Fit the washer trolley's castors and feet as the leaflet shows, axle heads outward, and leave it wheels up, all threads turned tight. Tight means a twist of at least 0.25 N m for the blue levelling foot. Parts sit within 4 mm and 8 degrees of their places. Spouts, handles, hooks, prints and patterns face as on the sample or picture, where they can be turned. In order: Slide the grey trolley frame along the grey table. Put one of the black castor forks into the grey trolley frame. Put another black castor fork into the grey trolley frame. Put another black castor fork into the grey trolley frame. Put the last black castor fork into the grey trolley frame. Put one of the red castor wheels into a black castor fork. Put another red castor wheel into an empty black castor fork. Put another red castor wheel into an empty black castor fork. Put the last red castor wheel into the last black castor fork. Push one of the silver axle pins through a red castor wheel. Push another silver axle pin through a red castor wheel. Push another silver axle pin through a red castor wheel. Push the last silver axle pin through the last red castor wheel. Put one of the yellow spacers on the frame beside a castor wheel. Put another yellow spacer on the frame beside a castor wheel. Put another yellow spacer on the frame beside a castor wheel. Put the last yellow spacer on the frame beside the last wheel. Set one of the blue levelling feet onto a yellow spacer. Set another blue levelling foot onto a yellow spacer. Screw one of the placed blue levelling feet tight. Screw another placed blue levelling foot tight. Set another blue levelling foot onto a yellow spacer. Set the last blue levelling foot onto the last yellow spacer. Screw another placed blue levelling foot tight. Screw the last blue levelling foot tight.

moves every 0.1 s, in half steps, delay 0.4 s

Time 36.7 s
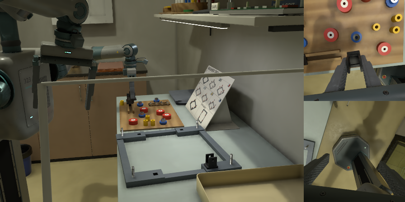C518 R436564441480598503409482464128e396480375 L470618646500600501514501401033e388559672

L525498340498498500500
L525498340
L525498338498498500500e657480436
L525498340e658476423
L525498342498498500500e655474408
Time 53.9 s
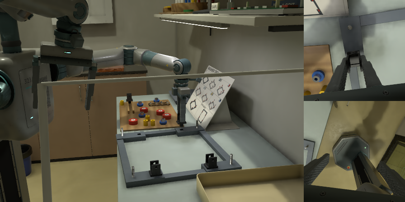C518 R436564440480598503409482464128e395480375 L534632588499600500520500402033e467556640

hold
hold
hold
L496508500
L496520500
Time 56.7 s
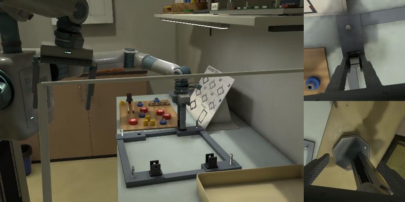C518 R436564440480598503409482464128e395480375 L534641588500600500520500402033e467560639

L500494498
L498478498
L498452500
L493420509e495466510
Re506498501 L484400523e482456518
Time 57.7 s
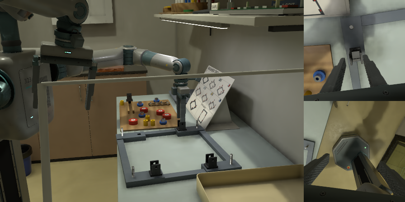C518 R436564440480598504409482464128e395480375 L533629589500600500520500402045e465555641

L421498631500502502500
L421498631
L421498631502504502500
L421498631
L421498631
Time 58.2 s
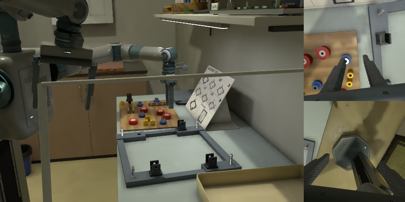C518 R436564441480598504409482464128e395480375 L519621613501600500519499402045e445553657

L423498631500502500500
L423498631
L421498631500502500500e408510519
Re500504502 L421496631502502500500e414514514
L421496631502502500500
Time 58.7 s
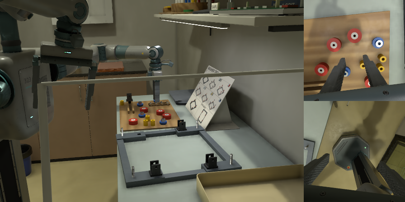C518 R436564441480598504409482464128e395480375 L504621639500600500517500401045e421555668

L423496631502502500500
L421498631502502500500
L421498631502502500500e446506501
L421498631502502500500e456506502
L423498629e462508498
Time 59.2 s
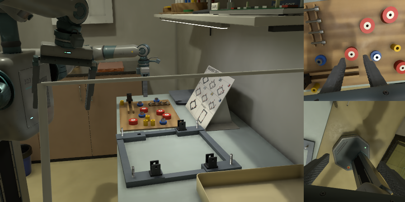C518 R436564441480598504409483464128e395481375 L485621671500600499515499401045e400557672

L426500622502502500500
L436502608
L452514578502502500500
L472526546
L486522519
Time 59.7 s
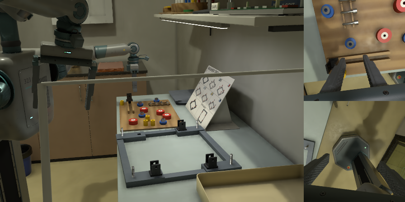C518 R436564441480598504409482464128e395480375 L468621700500600499514499401045e388558672

L495512506
hold
hold
hold
hold
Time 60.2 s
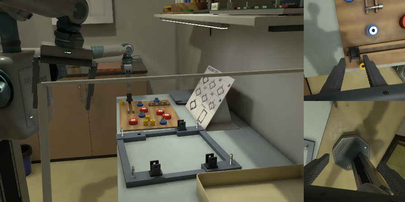C518 R436564441480598503409482464128e395480375 L459625716500600499513499401045e386558672

hold
L500496496
hold
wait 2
L498514498500502500500
L496532496
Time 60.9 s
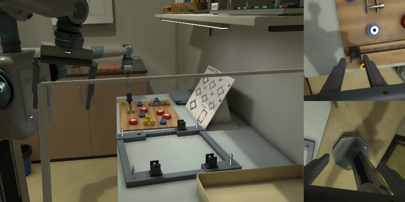C518 R436564441480598503409482464128e395480375 L459626716500600500513500401045e386558672

L496550496e498510498
L496556498
L498554500
L498544500
L498526498
L498510498500500498460
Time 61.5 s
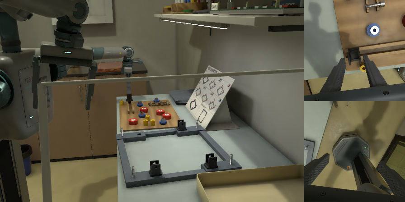C518 R436564441480598503409482464128e395480375 L459630715500600500512500401045e386559672

L498500498500500498460
L498496498500500498467
L498496498500500500500
L498494500
L498476500
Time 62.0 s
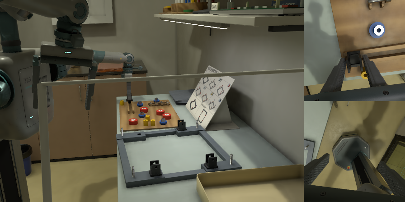C518 R436564441480598503409482464128e396480375 L459639715500600500512500401044e386560672

L498452498
L499420490
L500398476e488498499
L506404438
L514426399
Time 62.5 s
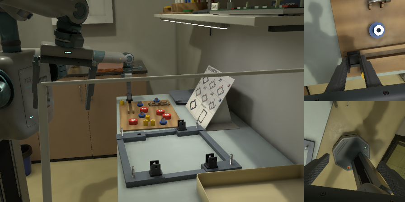C518 R436564441480598503409482464128e396480375 L459638716500600500512500401033e386560672

L519458367500498500500
L520480353e482506498
L520494347498496500500e494506499
L519498345e504506500
L519500345e516498502
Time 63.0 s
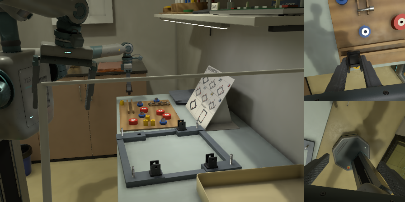C518 R436564441480598503409482464128e395480375 L460621707500600501512501401033e382559672

L521500345496498502500e526496502
L521498345e540500502
L521498343498496500500
L521500345
L521500343498496500500
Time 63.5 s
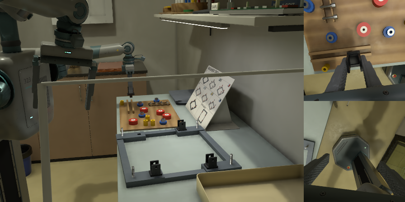C518 R436564441480598503409482464128e395480375 L465618675500600502514501401033e380559672

L519500343
L521498343
L521500345498498500500
L521498345
L519498345498496500500
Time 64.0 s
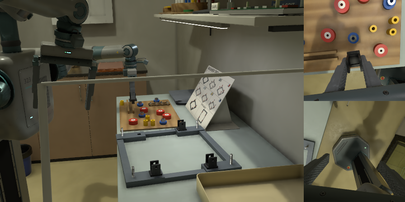C518 R436564441480598503409482464128e396480375 L470618643501600501516501401033e391558672

L518498347e641486457
Re504496498 L518500347e648484446
L518506351498498502500e645482437
L516530371
L511552401498498500500
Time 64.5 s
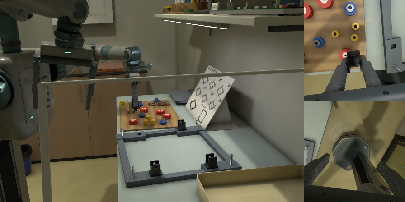C518 R436564441480598503409482464128e395480375 L475619613501600501518501402033e416555669

L506560440
L501554472
L499534492
L498516498
hold
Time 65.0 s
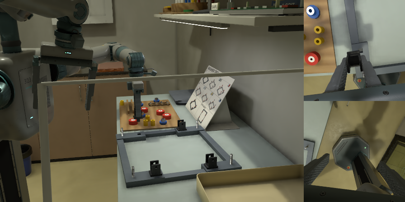C518 R436564440480598503409482464128e395480375 L480623580499600501520501402033e445553657

hold
hold
L498510500500500502500
L498522500
L498530500
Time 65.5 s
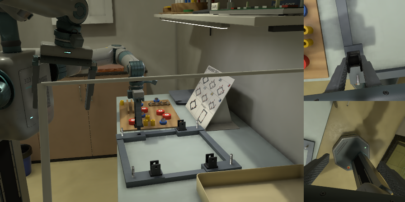C518 R436564441480598503409482464128e395480375 L481631577500600500520500402033e449556655

L500528500
L498522500500500500500
L498516500
L498508500
hold
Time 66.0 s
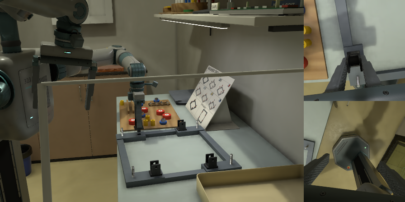C518 R436564440480598504409482464128e395480375 L481633577499600500520500402033e449558655

hold
hold
L498510500
L498520500
L498530500
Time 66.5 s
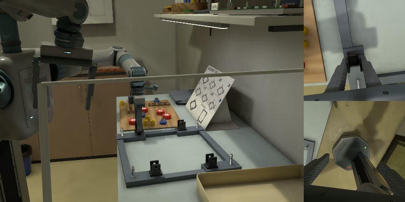C518 R436564440480598503409482464128e395480375 L481637577499600500520500402033e449559654

L498532500
L498530498
L498536500
L498538500
hold
hold
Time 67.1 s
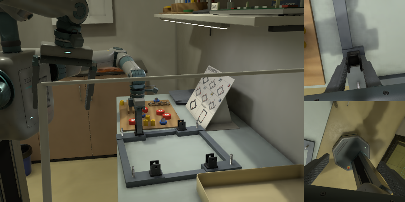C518 R436564440480598504409483463128e395480375 L481641577499600500520500402033e449560654

hold
L498526500
L498514500
L498504500
L498494500e502492498
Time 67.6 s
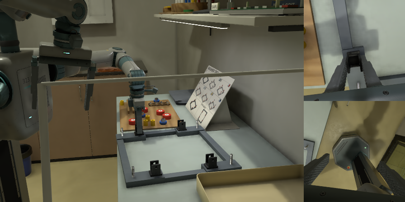C518 R435564440480598504409483463128e396480375 L481641577500600500520500402033e449561654

L498492500e502492498
Le504488496
hold
hold
hold
L498492498500500502512
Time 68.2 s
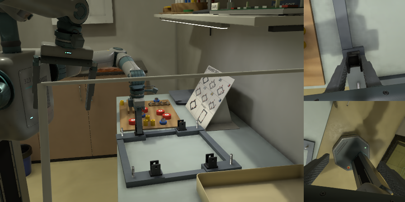C518 R436564440480598503409482464128e395480375 L481641577500600500520500402033e449560654

hold
hold
hold
L498496500
L498480500
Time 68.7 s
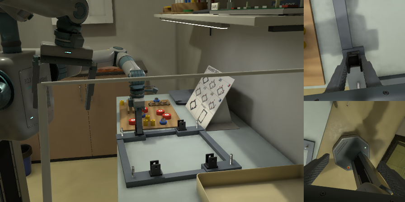C518 R436564440480598503409482464128e395480375 L481641577500600500520500402045e449559654

L498456502
L495424510500500504500
L492404523499502510500
L482410561498506526500
L472434600496512542518
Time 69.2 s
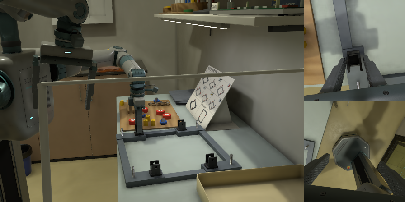C518 R436564440480598503409482464128e395480375 L481639577499600500520500402045e450559654

L463464631495514556500
L460482643494516560500
L460500647494516562500
L463514641494516560500
L469542616497512548500e506514499
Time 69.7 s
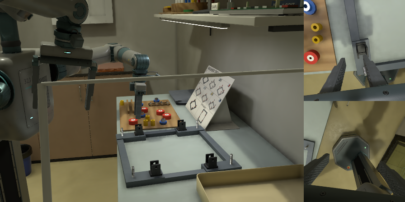C518 R436564440480598504409483463128e395480375 L479623586487599499517501401050e443554658

L476566584499510534500
L483572549502506520500
L492562523
L497536506502502502500
hold
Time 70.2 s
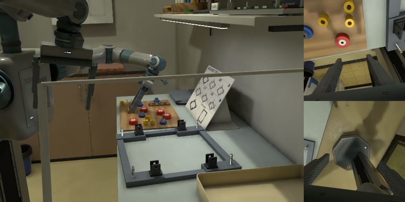C518 R436564441480598504409483464128e395480375 L472622613449586496506500400063e436557662

hold
hold
hold
L496512498
L494524497
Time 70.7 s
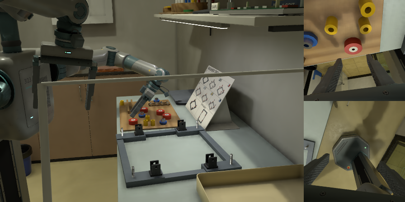C518 R436564441480598503409482464128e395480375 L469634622438579498503500400063e438560661

L494540497
L496544498
L498542498
L498532500
L498520500
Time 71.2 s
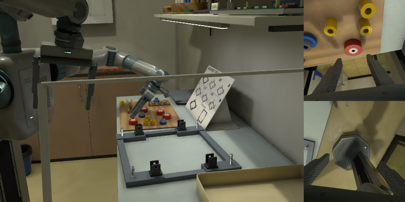C518 R436564441480598503409482464128e395480375 L469636622438579498503500400063e438560661

L496508500500500500460
L498500498500500500460
L498498498500500500460
L498498498500500498490
L498494498500500498490
